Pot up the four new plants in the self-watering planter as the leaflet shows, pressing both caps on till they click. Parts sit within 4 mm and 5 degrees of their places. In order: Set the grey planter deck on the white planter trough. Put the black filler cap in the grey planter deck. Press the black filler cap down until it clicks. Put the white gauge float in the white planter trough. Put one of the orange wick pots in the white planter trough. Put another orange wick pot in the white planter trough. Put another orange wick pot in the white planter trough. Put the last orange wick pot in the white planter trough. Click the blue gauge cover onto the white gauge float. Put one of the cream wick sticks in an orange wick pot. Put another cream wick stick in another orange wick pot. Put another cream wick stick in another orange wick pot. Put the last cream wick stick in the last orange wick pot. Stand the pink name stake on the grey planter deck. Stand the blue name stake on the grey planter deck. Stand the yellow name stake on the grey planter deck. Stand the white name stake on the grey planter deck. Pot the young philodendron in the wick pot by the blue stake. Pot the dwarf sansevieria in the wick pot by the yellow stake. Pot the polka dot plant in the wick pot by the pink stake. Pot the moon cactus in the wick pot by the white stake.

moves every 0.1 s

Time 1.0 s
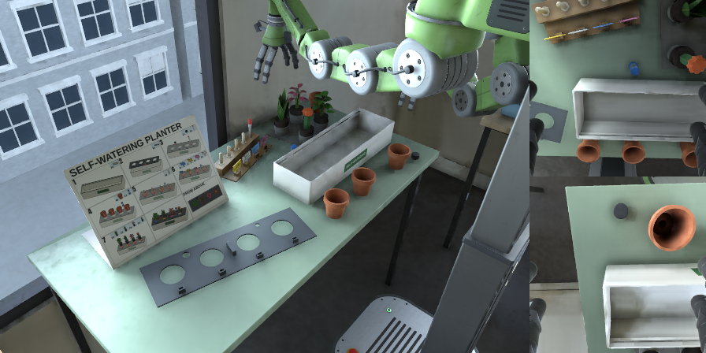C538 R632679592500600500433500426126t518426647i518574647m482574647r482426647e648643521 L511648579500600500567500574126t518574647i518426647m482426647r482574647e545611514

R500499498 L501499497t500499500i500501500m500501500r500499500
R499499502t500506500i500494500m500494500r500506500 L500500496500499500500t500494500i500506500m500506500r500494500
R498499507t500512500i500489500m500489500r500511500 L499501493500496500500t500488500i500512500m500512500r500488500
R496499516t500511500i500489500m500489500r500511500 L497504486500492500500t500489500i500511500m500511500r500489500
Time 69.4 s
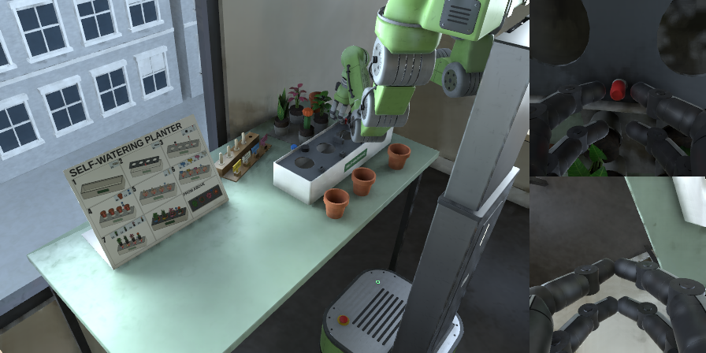C538 R622687656500600500409500459000t519491645i518504646m482506646r482493646e638645583 L573708609494599516434508426020t519518646i518482646m482484646r482516646e578667525

hold
hold
L500500498499500500500m500499500
Ri500496498 L500500498499500501500
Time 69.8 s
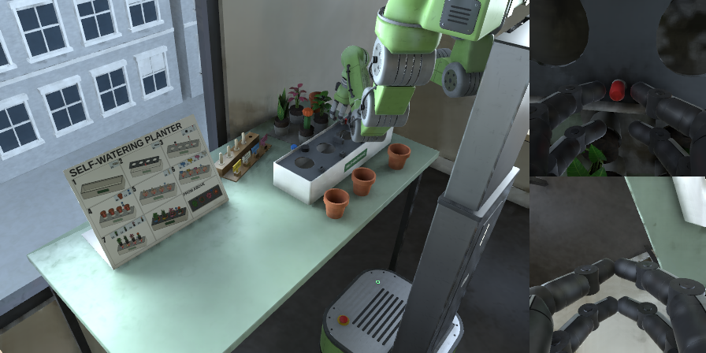C538 R622687656500600500409500459000t519491645i518504646m482506646r482493646e638645583 L573709609494599515434507426020t519518647i518482647m482482646r482518646e578667525

L500499499499500501500
Rm500497499 L501499499499500501500
L501499499499500502500
L500499499498500502500
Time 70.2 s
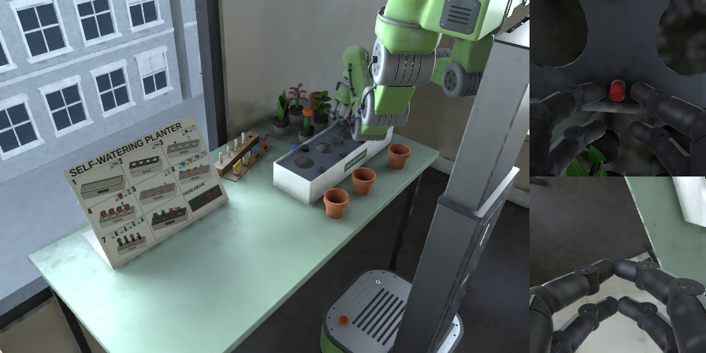C538 R622687656500600500409500459000t519491645i518504646m482506646r482493646e638645583 L573709609492599513433504426020t519518647i518482647m482482646r482518646e578666526

hold
L501499499499500501500
L501500499499500501500
L500499499499500501500
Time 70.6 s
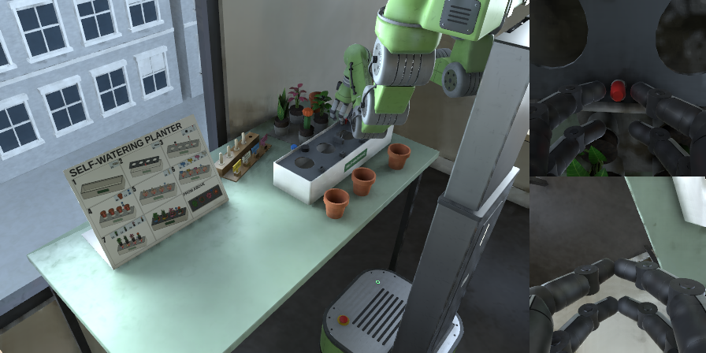C538 R622687656500600500409500459000t519491645i518504646m482506646r482493646e638645583 L573709609490599511433502426020t519518647i518482647m482482646r482518646e579665527

L500499498
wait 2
Lt500497500i500503500m500502500r500498500
Lt500495500i500505500m500504500r500496500
Lt500495500i500505500r500496500
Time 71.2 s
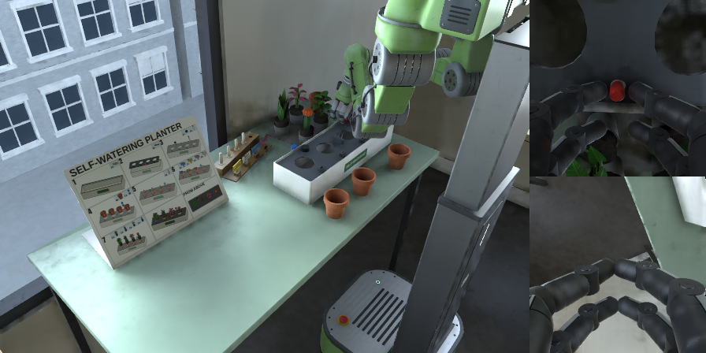C538 R622687656500600500409500459000t519491645i518504646m482506646r482493646e638645583 L573709609490599511433501426015t519515647i518484647m482484646r482516646e579665527

Lt500495500i500505500m500504500r500496500
Lt500495500i500505500m500504500r500496500
Lt500500499i500501500m500504501r500496501
Lt500501499i500500499m500504500r500496500
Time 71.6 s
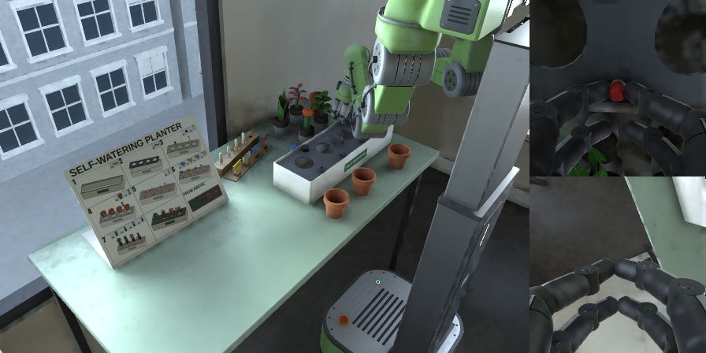C538 R622687656500600500409500459000t519491645i518504646m482506646r482493646e638645583 L573709609490599511433501426009t519512647i518487648m482488647r482511647e579665527

Lm500505500r500495500
Rm500496498 Lm500506500r500494500
Lm500505500
Ri500497499 Lt500497499i500505498m500503498r500497498
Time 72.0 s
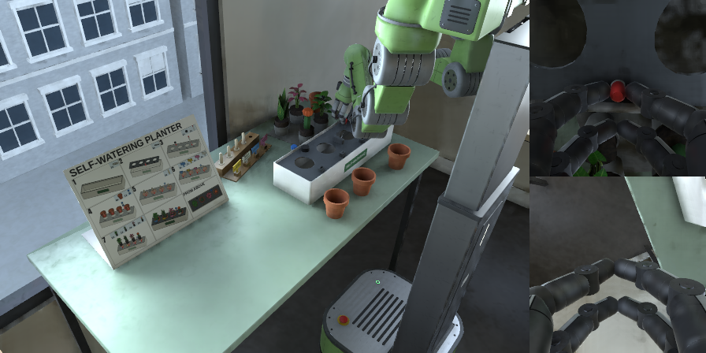C538 R622687656500600500409500459000t519491645i518504646m482506646r482493646e638645583 L573709609490599511433501426011t519513646i518486647m482493647r482507647e579665527

Lt500494498i500510496m500508495r500492495
Lt500491496i500514494m500512493r500488493
L500499499i500513495
L500498499
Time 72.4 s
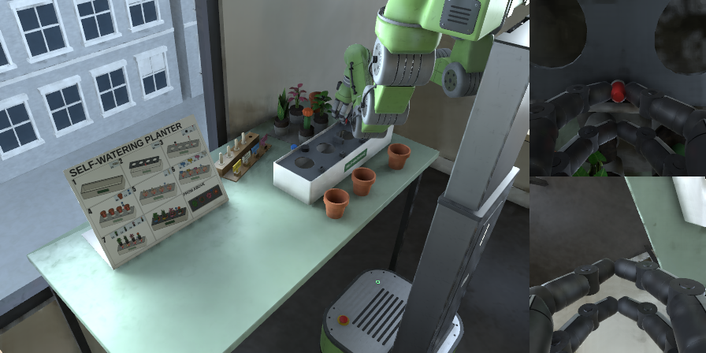C538 R622687656500600500409500459000t519491645i518504646m482506646r482493646e638645583 L573709609490599511433501426007t519512646i518488646m482494646r482505646e579665527

L500498499499500500500t500492497
L500499499499500499500
hold
L500499499499500499500
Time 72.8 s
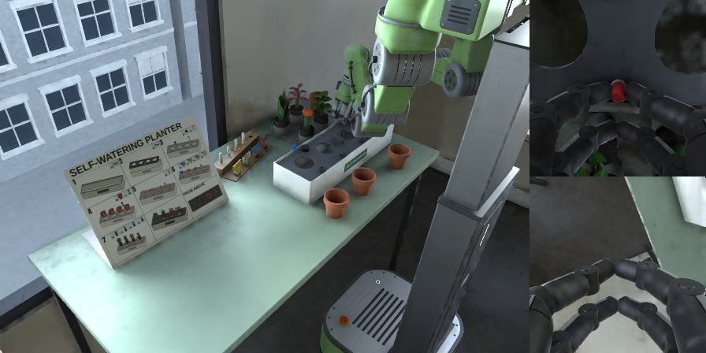C538 R622687656500600500409500459000t519491645i518504646m482506646r482493646e638645583 L573709609491599510433501425007t519512646i518489646m482494646r482505646e578664528

L500499499
hold
L499499498500500499500
L499499499499500499500
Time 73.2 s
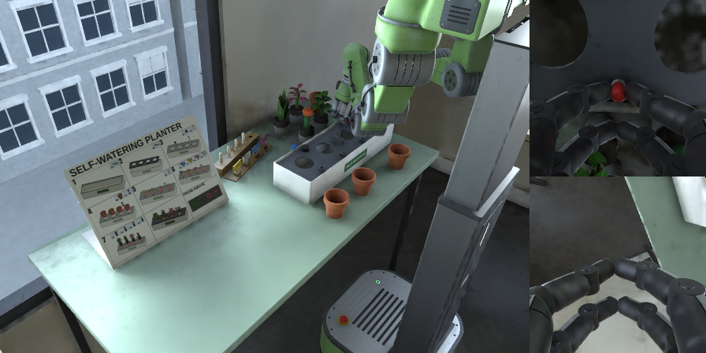C538 R622687656500600500409500459000t519491645i518504646m482506646r482493646e638645583 L573708609492599509433501426007t519512646i518489646m482494646r482505646e578664529

hold
L500500499499499499500
hold
L500499498500500499500
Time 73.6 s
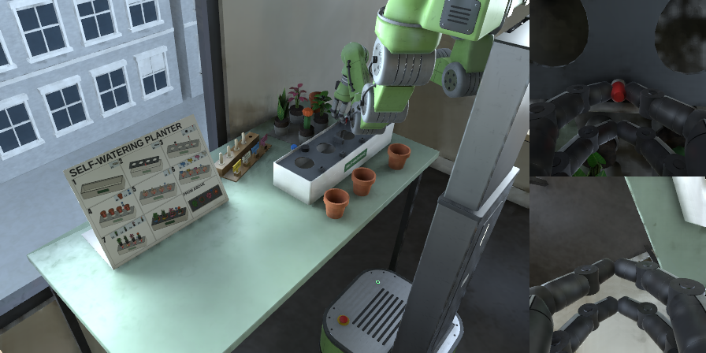C538 R622687656500600500409500459000t519491645i518504646m482506646r482493646e638645583 L573709610493600507434501425007t519512646i518489646m482494646r482505646e578663530

Rm500497499
L499499499499500499500
Ri500496498
hold
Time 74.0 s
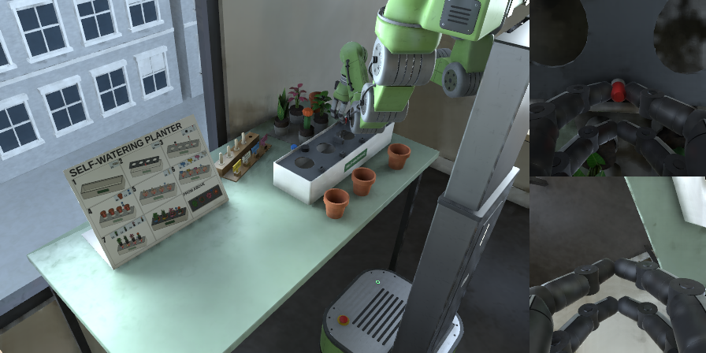C538 R622687656500600500409500459000t519491645i518504646m482506646r482493646e638645583 L573709610494600506434501425007t519512646i518489646m482494646r482505646e577663530

L500499499499500499500
hold
hold
L500500498499500499500
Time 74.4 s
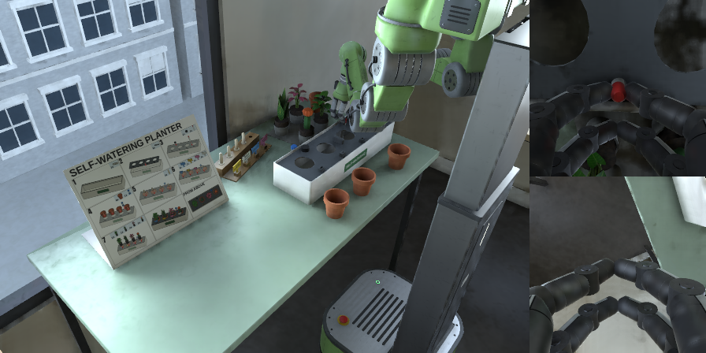C538 R622687656500600500409500459000t519491645i518504646m482506646r482493646e638645583 L573709610495600505434501425007t519512646i518489646m482494646r482505646e577662531

hold
hold
L500499499500500499500
L500499499499500499500
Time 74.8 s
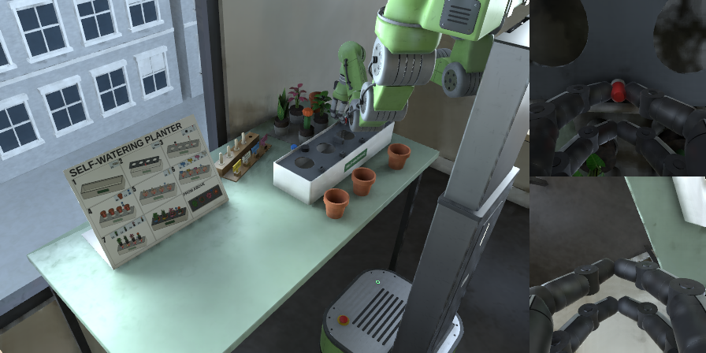C538 R622687656500600500409500459000t519491645i518504646m482506646r482493646e638645583 L573709610497600504434501425007t519512646i518489646m482494646r482505646e577662531

L500499499499500499500
hold
L500499499499500499500
hold
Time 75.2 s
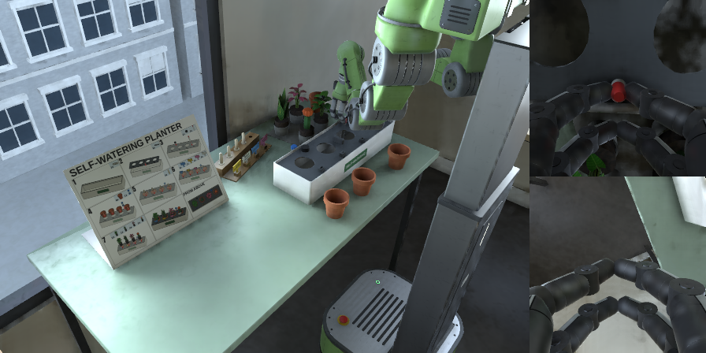C538 R622687656500600500409500459000t519491645i518504646m482506646r482493646e638645583 L573709610498600502434500425007t519512646i518489646m482494646r482505646e576661533

L499499499
L499500499500500499500
L500500499499500499500
hold
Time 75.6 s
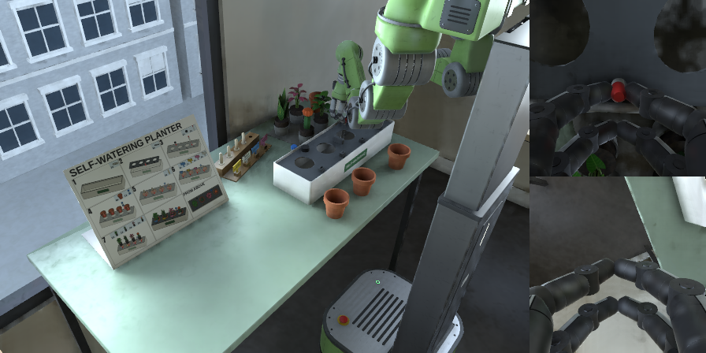C538 R622687656500600500409500459000t519491645i518504646m482506646r482493646e638645583 L573709610499600501434500425007t519512646i518489646m482494646r482505646e576660533

L500499498500500499500
Rm500496499r500504499 L500499499500500499500
L499499499499500499500
Rm500496498
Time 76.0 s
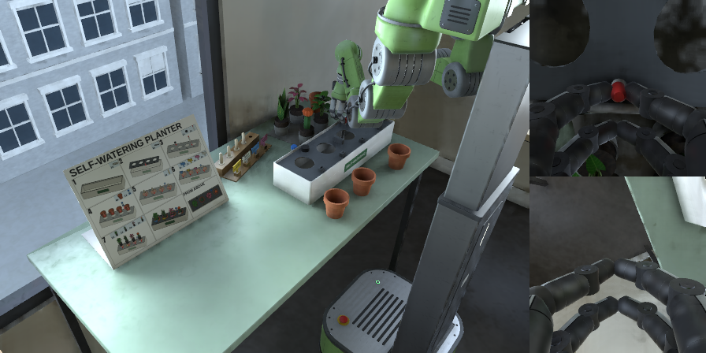C538 R622687656500600500409500459000t519491645i518504646m482506646r482493646e638645583 L573709610501600500434500425007t519512646i518489646m482494646r482505646e576660534

Rr500504498
Rm500496498
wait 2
Ri500497499 Lt500495498i500506498m500506497r500494497
Lt499500500i500501500m500501500r500499500
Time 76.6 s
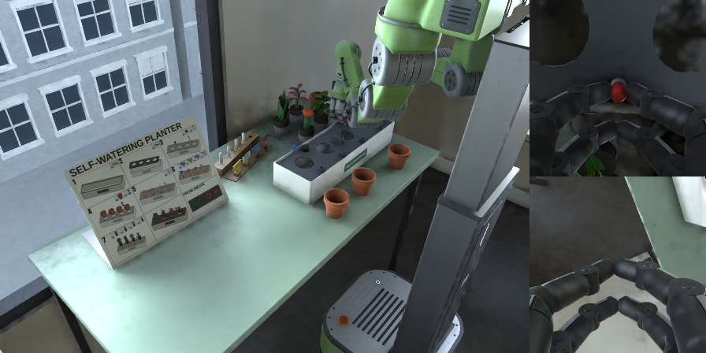C538 R622687656500600500409500459000t519491645i518504646m482506646r482494646e638645583 L573709610501600500434500425008t518512646i518488646m482494646r482506646e576660534

Lt500501500i500499500m500499500r500501500
Lt500502500i500499500m500498500r500502500
Lt500502500i500498500m500498500r500502500
Lt500503500i500497500m500497500r500503500
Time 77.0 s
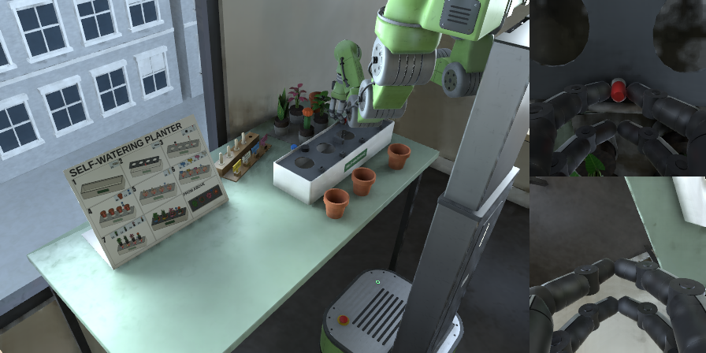C538 R622687656500600500409500459000t519491645i518504646m482506646r482494646e638645583 L573709610501600500434500425013t518515646i518486646m482492646r482508646e576660534

Lt500504500i500495500m500492500r500509500
Li500497500m500492500r500509500
Rm500497498r500503498 Lt500501500i500498500
Lm500496500
